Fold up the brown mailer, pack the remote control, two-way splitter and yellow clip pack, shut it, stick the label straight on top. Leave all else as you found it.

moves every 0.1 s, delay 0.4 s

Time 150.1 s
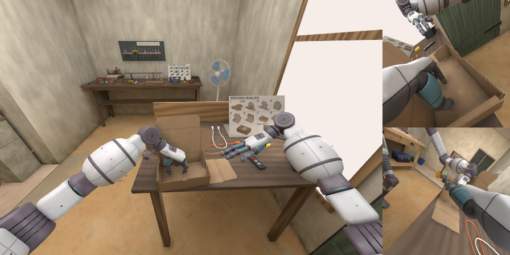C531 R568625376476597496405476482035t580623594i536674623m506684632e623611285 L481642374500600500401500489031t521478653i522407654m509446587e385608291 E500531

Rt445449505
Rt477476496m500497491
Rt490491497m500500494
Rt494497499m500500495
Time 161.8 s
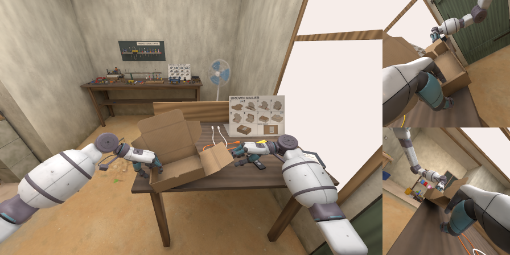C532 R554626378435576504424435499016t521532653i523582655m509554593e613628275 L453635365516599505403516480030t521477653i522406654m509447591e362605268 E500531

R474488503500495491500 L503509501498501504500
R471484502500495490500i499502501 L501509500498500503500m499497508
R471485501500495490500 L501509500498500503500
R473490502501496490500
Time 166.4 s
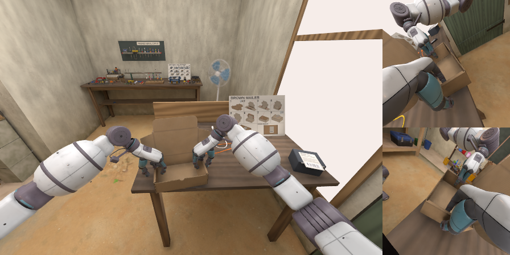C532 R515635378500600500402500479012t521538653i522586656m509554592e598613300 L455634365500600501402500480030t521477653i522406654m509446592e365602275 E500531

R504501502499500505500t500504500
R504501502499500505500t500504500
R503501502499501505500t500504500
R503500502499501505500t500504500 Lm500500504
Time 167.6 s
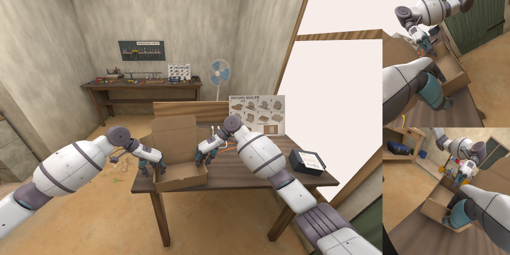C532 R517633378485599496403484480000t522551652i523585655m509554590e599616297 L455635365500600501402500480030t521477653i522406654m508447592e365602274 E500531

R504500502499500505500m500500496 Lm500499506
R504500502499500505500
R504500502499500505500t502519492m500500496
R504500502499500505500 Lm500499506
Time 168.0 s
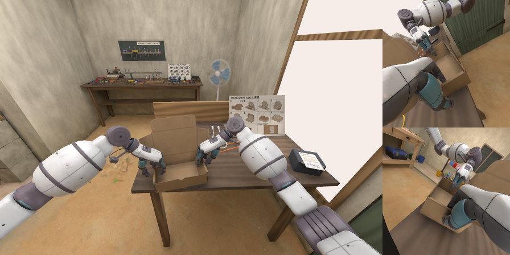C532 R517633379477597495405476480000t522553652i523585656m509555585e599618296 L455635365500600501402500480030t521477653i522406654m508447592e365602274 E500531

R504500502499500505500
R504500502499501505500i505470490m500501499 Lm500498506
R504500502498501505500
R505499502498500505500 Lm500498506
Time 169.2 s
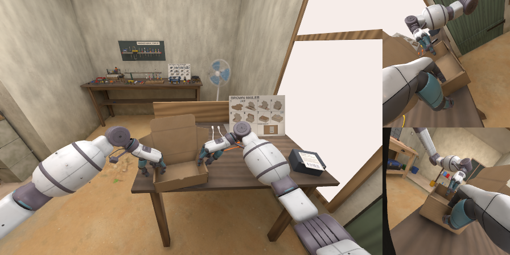C532 R518633379461592492410460481000t522554651i523586656m509555579e598622293 L455634365500600502402501480030t521477653i522406654m509446592e365602274 E500531

R501500502500499496500
R501500502500500496500
R501500501501500496500
R501500501501500496500
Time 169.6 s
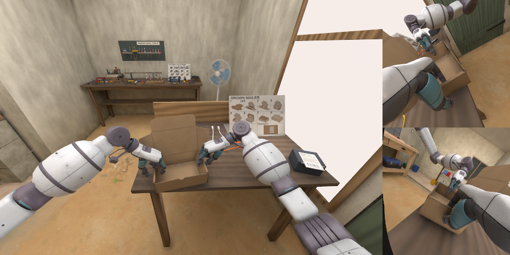C532 R518633379467594493408466481000t522554651i523586656m509555579e598621294 L455634365500600502402501480030t521477653i522406654m509446592e365602274 E500531

R500500501501500496500
R500500501501500496500
R500500501501500496500
R500501501501500496500 Lm499498505
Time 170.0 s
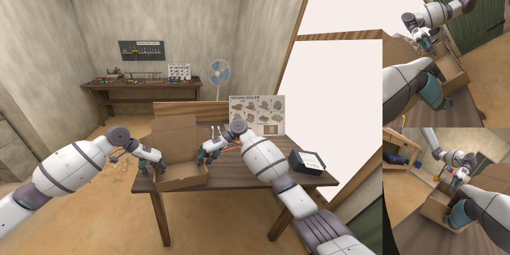C532 R517633379473596494406472480000t522553652i523585656m509555579e599619295 L455634365500600502402501480030t521477653i522406654m509446593e365602274 E500531

R500501502501500496500
R500501501500500496500
R500501501500500496500
R500501501501500495500 Lm500499506
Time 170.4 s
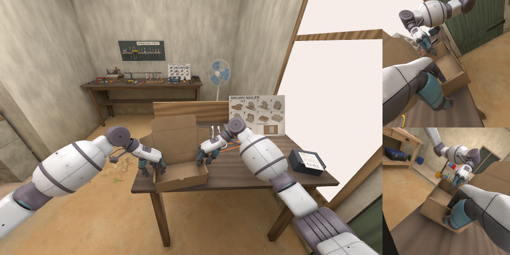C532 R517633379479598496405478480000t522552652i523584655m509555579e599618296 L455634365500600502402501480030t521477653i522406654m509446593e365602274 E500531

R500500501501500495500t503520492 Lm500500505
R500500501501500495500
R500501501501500495500
R500502501501500495500
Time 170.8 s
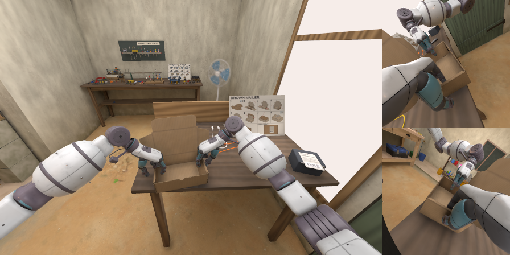C532 R517633379486599497403485480000t522551652i523583655m509555579e599616297 L455634365500600502402500480031t521477653i522406654m508445592e365602274 E500531

R500502501501500495500t503522491
R500501501500500495500
R500501501500500495500 Lm500501505
R500502501501500495500
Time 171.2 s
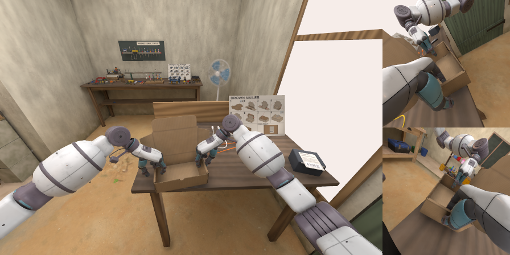C532 R516633379492600499402492480000t523550653i524583655m509555579e599615299 L455634365500600501402500480030t521477653i522406654m508445593e365602274 E500531

Rt503523490i504475492
hold
hold
R502502502499499501500
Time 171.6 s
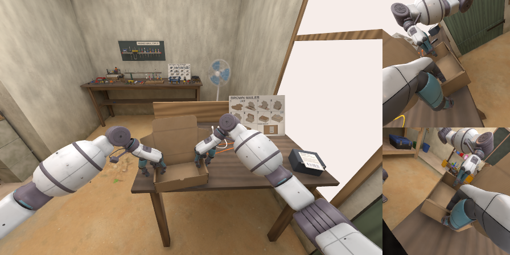C532 R516634378499600500402499480000t523549653i524582654m509555579e598613300 L455634365500600501402500480030t521477653i522406654m508446593e365602275 E500531

R502501502499499502500
R503501501499500503500
R503501501499500503500 Lm500500504
R503501502499500503500
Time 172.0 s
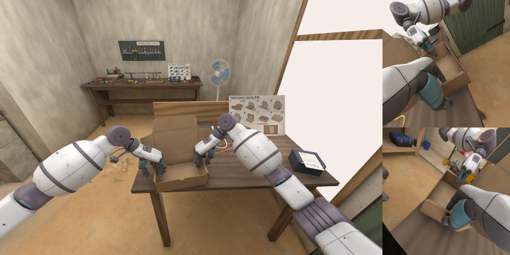C532 R516634378499600500402499480000t523549653i524582654m509555579e598613300 L455634365500600501402500480030t521477653i522406654m508446593e365602275 E500531

R503501502499500503500
R503502501499500504500
R504502501499500504500e505500497
R504501502499500503500
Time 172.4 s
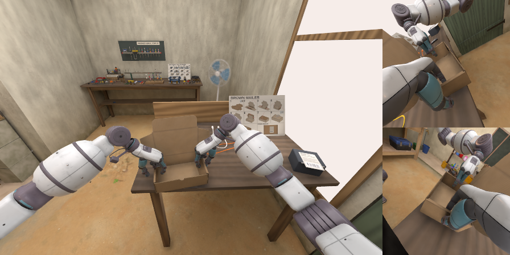C532 R516633379494600498402493479000t523549653i524582655m509555579e598614299 L455634365500600501402500480030t521477653i522406654m509446593e365602275 E500531

R504500502499500503500
R504501502499500504500
R504501502499500504500 Lm500500503
R504501502499500504500
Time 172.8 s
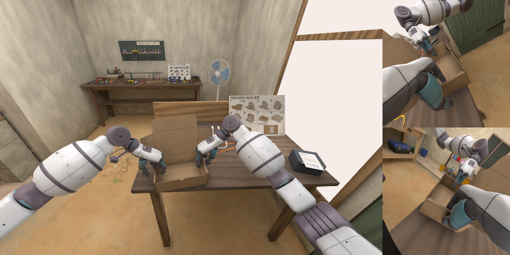C532 R517634379488599497403488480000t523550652i524583655m509555579e599615298 L455634365500600501402500480030t521477653i522406654m509446593e365602275 E500531

R504501502499500504500
R504500502499500504500t502520492i503472491
R504500502499500504500 Lm499500504
R504501502499500504500
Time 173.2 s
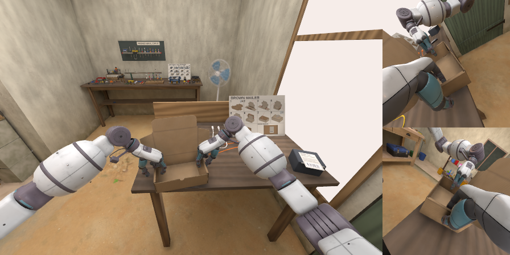C532 R517634379482598496404481480000t523552652i524584655m509555579e600617297 L455635365500600501402500480030t521477653i522406654m509446592e365602275 E500531

R505501502499500504500
R505500502499500504500
R505500502499500504500
R505500502499500504500
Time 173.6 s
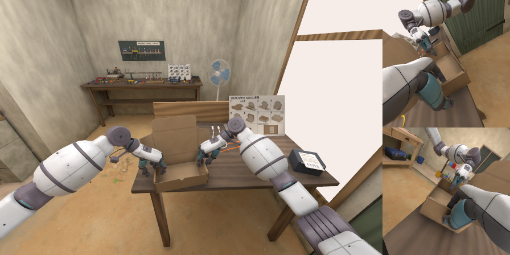C532 R517633379477597495405476480000t523552652i523584655m509555579e600618296 L455635365500600501402500480030t521477653i522406654m508446592e365602275 E500531

R505500503499500504500
R505500503499500504500t503517493i504470490 Lm500500504
R505500502499500504500
R506500502499500505500 Lm501500504
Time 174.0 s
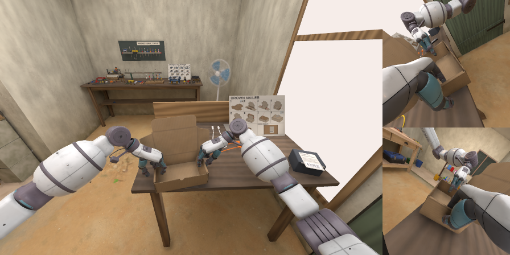C532 R518634379471596494406471480000t523553652i523585656m509555579e600619295 L455635365500600501402500480030t521477653i522406654m508446592e365602275 E500531

R506500503499501505500
R506500503499501505500
R506499502499500504500
R505499502499500503500
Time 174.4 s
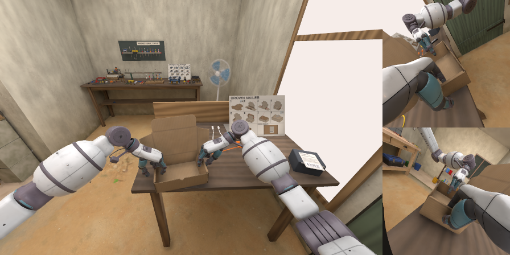C532 R518633379465594492409465480000t522554651i522585656m509555579e599620294 L455635365500600501402500480030t521477653i522406654m508446592e365602275 E500531

Lm499500504
Rt504515494
hold
hold
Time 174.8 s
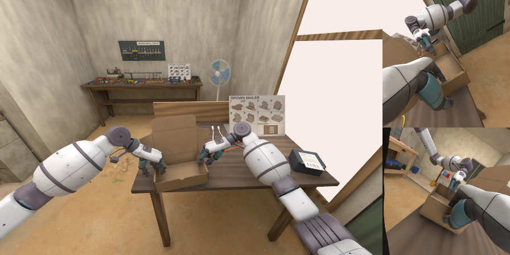C532 R518633379461592492410460481000t522555651i522585656m509555579e599621293 L455635365500600501402500480030t521477653i522406654m509446592e365602275 E500531

R504500502500500499500t502507497i502484496
R503500503500500497500t499500500i500500501
R502499503501500496500t500499500i500501500
R501499502501500496500
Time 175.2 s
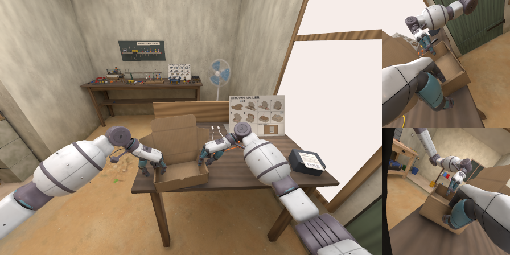C532 R518634379461592491410460481000t522555651i522585656m509555579e599621293 L455635365500600501402500480030t521477653i522406654m508446592e365602275 E500531

R499501502501500496500t500498500i500499499 Lm500500504
R499501502501500496500
R499501502501500496500t500495500i499502499
R499501502501500496500
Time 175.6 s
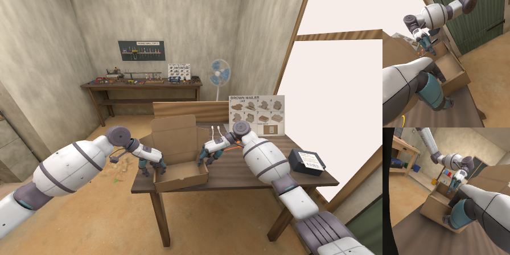C532 R518633379466594492408465480000t522554651i522589656m509555579e599620294 L455635365500600501402500480030t521477653i522406654m508446592e365602275 E500531

R498501502501500495500
R498501502500500495500
R498501502501500495500
R497502502501499496500
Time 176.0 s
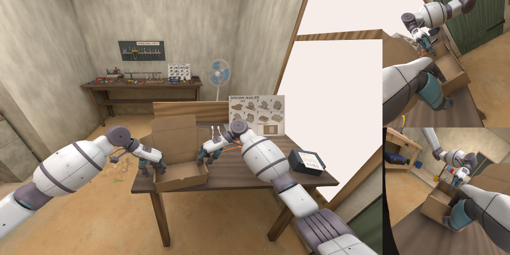C532 R518634379472596494406472479004t522550651i521593655m509555579e599619295 L455635365500600501402500480030t521477653i522406654m508446592e365602275 E500531

R497502501501499496500i500497500
R497502501501500495500
R498502501501500495500i500497500
R498501502501500495500
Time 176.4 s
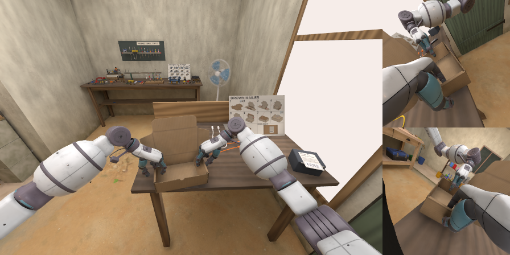C532 R517634380479598495405479478005t522549651i521593655m509555579e599617297 L455635366500600501402500480030t521477653i522406654m508446593e365602275 E500531

R497502502501500495500
R497502501500500496500
R498502501500500496500t500492502i501495499m500499514
R498502501501499495500t500496501i501493499m500499512
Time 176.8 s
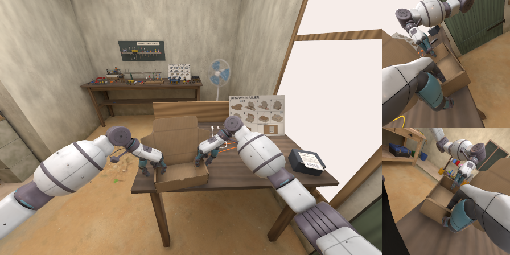C532 R517634380487599497403486478004t522549651i522592655m509555579e598615299 L455635365500600501402500480030t521477653i522406654m508446593e365602275 E500531

R497502501501499495500t500499501i501492499m500500505
R497502502501500495500t500504499i501492499m500500496
R497502502501500495500t500503499
R498501501501500496500t500489501i501495500m500499504 Lm500501503
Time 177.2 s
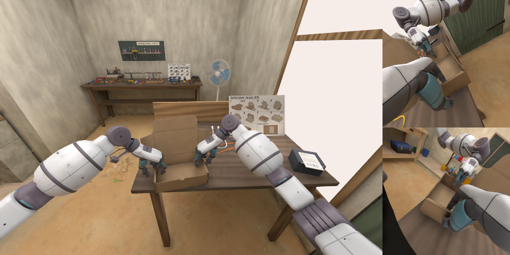C532 R516635380492600498403492477007t522544652i522589655m509554589e598614300 L455634365500600501402500480030t521477653i522406654m508446593e365602275 E500531

R500501501t499487502i500496501m500499505
R503500502500500499500i500496501
R505499503t500496501i500495500m500501502
R505499503m499501502
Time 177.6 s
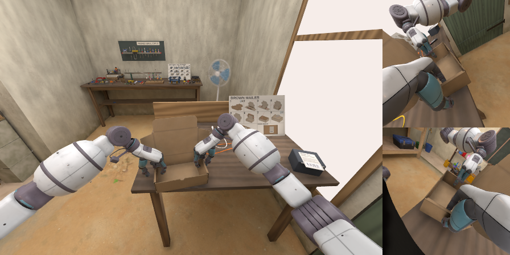C532 R516635380499600500403499477004t522544652i523584654m509554587e597612302 L455635365500600501402500480030t521477653i522406654m508446593e365602275 E500531

R505499503i501492498
R506499503i501490498
R507499503i502488497
R508499503i502486497
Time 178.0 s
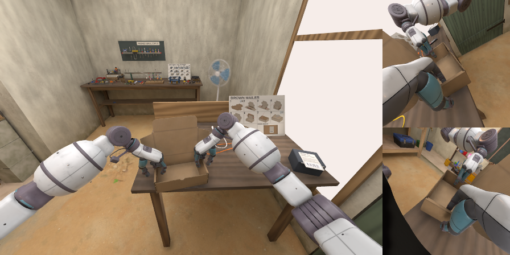C532 R517634380500600500403500477016t521534654i522587656m509554592e598612302 L455635365500600501402500480030t521477653i522406654m509446593e365602275 E500531

R508499503i502483496
R508499504i503480496
Ri503478495
R504500502i503479495
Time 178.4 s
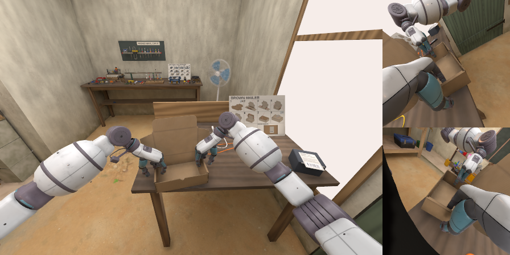C532 R519633381499600500403499477018t521534654i522592656m508554592e599611302 L455635365500600501402500480030t521477653i522406654m509446593e365602275 E500531

Ri503481495
Rm500501501
Ri502484496 Li500501501
Rm501501502 Li500502501m500500502
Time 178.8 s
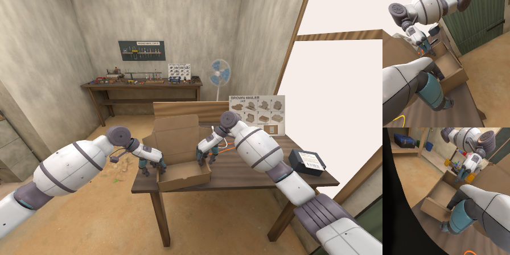C532 R520633381500600500403500477013t521534654i523582655m508554592e599611302 L455634365500600502402501480030t521477653i521406654m509446593e365602275 E500531

Ri502487497 Li500504500
Ri502488497
Li500506500
Ri501490497 Li501506500m500499502
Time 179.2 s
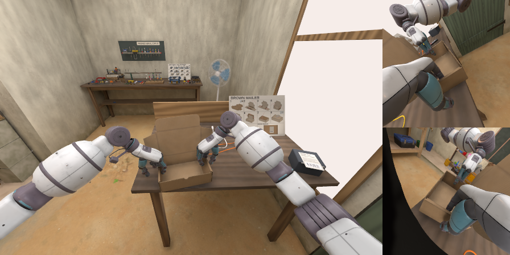C532 R520633381500600500403500477012t521534654i523579654m508554592e599611302 L455634365501600502402501480031t521477653i521403655m509447593e365602274 E500531

R501501502501499497500t500496500i500495498m499500501
R500501502501499495500i500497498 Li501507499
R499501501501500495500i500498498 Lm499499502
R498501501501500495500i500498498 Li501508499
R498501501501500495500i500499499 Li501508499
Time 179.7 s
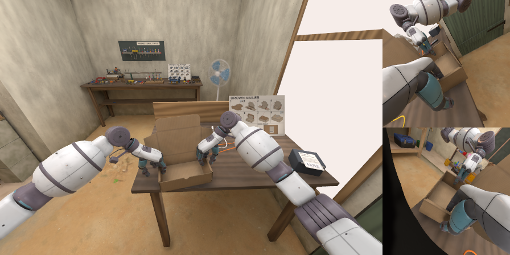C532 R520633381501600500403501476013t521533654i523579654m509555593e599610302 L455634365501600502402502480031t521477653i521404655m509446593e365602274 E500531

R497501501501500495500i499500500 Li501508499
R497502501501500495500i499501501m500500499
R497503500501500495500i499502501 Li500509499m500500503
R497504500501500496500i499502500
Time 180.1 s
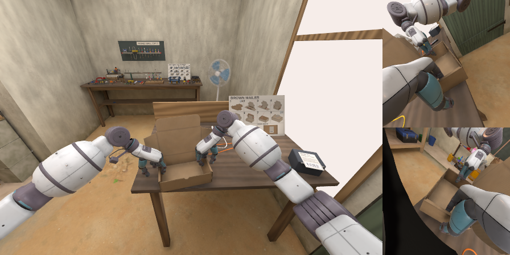C532 R520633381509600502403509476017t521531654i523581653m508555594e598609303 L455634366501600502402502480031t521477653i522405655m508446592e365602274 E500531

R497504501501500496500i499502500 Li501509499
R497504501501500496500i499502500
R497505500501500495500 Li501510499m500500503
R497505500500500495500i499502501
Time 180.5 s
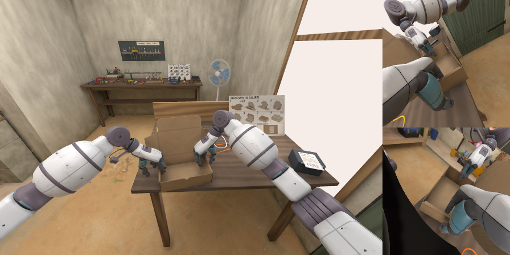C532 R519634381515599504404516477018t521530654i523583654m508555593e597608305 L455634366501600502402502480031t521477653i521405655m508446592e365602274 E500531

R497505501501500496500 Li501510498
R498505501501500496500 Li501510498
R498505500501500496500
R497504501501500495500 Li501510499m500499503
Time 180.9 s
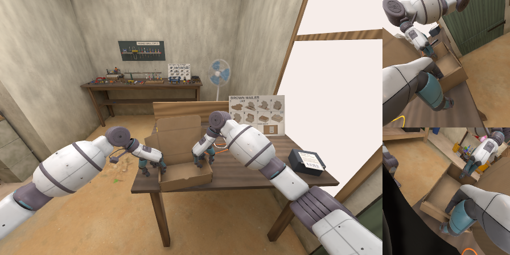C532 R518635381523597505405523477020t521530654i522587655m508555593e596607306 L455634366501600502402502480031t521477653i521406655m508446592e365602274 E500531

R497504501501500496500 Li501511499
R498503501500500498500i500499499
Lm500499504
hold
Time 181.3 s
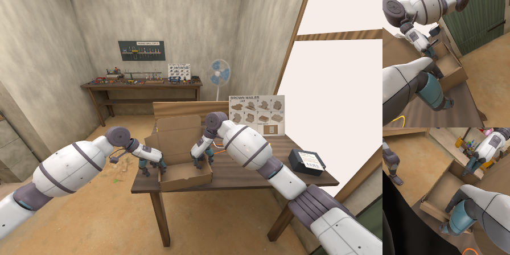C532 R518637380528596507407529477020t521530654i522587655m508555593e595606307 L455634366501600502402502480030t521477653i521406654m508446592e365602274 E500531

hold
R500501501t500504499i499501500
R501501501t500507499i500501500
R501501502 Li501512499
R501501502t500504500i500501500 Li501512498
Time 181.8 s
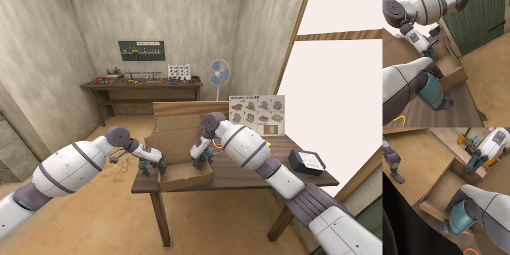C532 R517637380530595507407530478020t521530654i522587654m508555593e595606307 L455634365501600502402502480030t521477653i521406655m509446592e365602274 E500531

R501501502t500502500
R502501502t500502500 Lm500499505
R502501502t500503500i500501500
R502501501
R501501501t500503500 Li501513498
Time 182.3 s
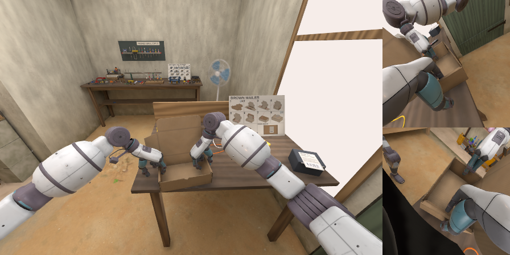C532 R518637381530595507407530478014t521537653i522589655m508555593e595606307 L455634365501600502402502480030t521477653i521406655m509446592e365602274 E500531

R501501502t500503500
Ri499500500
Rt500502500 Lm499498505
Rt500502500
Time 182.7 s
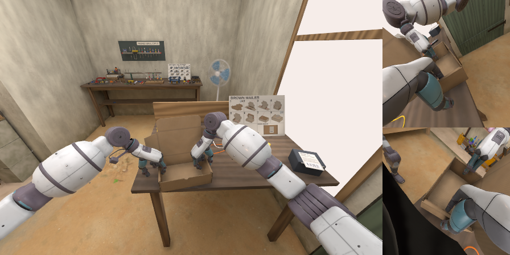C532 R519637381530595507407530478013t522540653i522591655m508555593e596606307 L455634365501600502402502480030t521477653i521406655m509446592e365602274 E500531

Rt500502500
Rt499503500i500499500
Rt499499500i500498500
R500501501500500499500t500502499i500495499
R500501500500500498500t500501500i500498500 Li501514498
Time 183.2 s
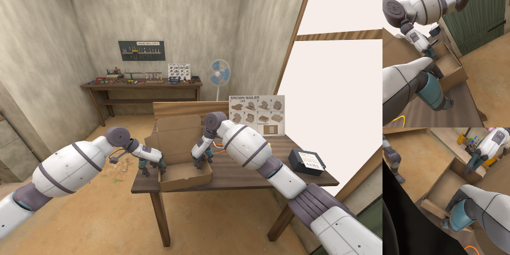C532 R519637381530595507407530477009t522544653i522592655m508555593e596606307 L455634365502600502402502480030t521477653i521406655m508446593e365602274 E500531

R499501500501500497500t501500500i500501500 Li502514498
R499502500501501497500t500499500
R498502500500501497500
R498502499500501496500
R498501499501500496500 Lm500497504
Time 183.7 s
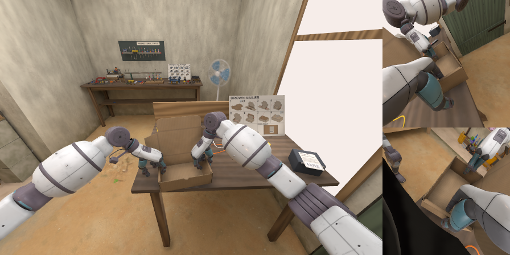C532 R519637381533594508408534478010t522544653i522592655m508555593e595605307 L455634365502600502402502480030t521477653i522406655m508446593e365602274 E500531

R498501500501500496500 Li501514498
R498501500501501496500
R498501500501501496500 Lm500498505
R499501500500500496500
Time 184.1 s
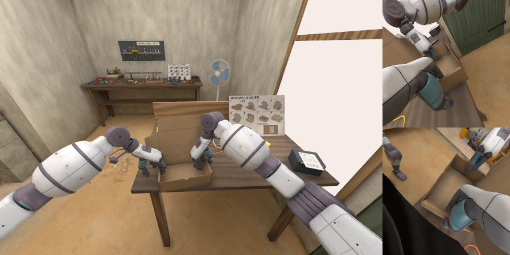C532 R519637380537593508410538479011t522542653i522593655m508555593e595605308 L455634365502600502402502480030t521477653i522406655m508446592e365602274 E500531

R501501501500500498500
R504502502t500499500
R506502502t500502499i500494499m500500498 Lm499499505
R506502502t500504499i501491499m500499496 Li501509499
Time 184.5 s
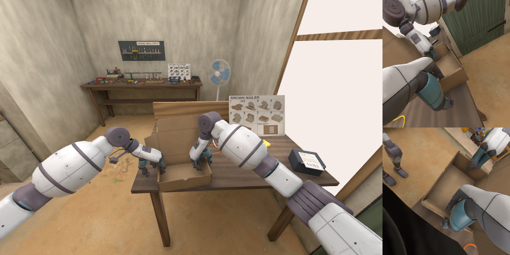C532 R519637380542590509412543480012t522542653i522595655m508555593e594604309 L455634365501600502402502480029t521477653i522410654m509445592e365602274 E500531

R507502503m500500496 Li501508499m499500505
R508501503m500500496 Lm500500505
R510501503m500499497 Li500507499
R511502503m500499497 Lm500500504
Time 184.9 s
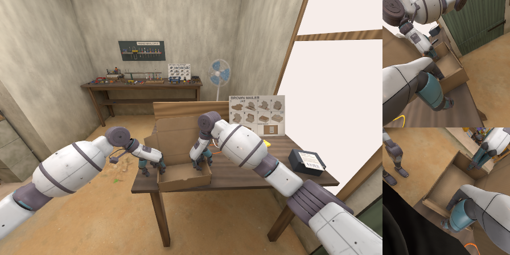C532 R520636380542590509412543480011t522544652i521596655m508555591e595604309 L455634366501600502402502480029t521477653i522410655m508445592e365602274 E500531

R511502504 Li500507499
R511502504 Li500507498m500501503
R511503504m500499501 Li500506498
R512503504
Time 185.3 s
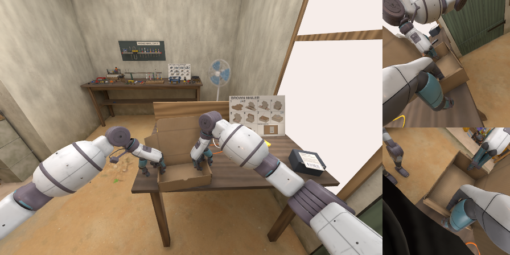C532 R521636380542590510412543480011t522546652i521599655m508555587e596604309 L456634366501600502402502480029t521477653i522409655m509445594e365602275 E500531

Li500506499m500501502
Rm500499502 Li500506499
Rm500499503 Lm500502501
Li500505499
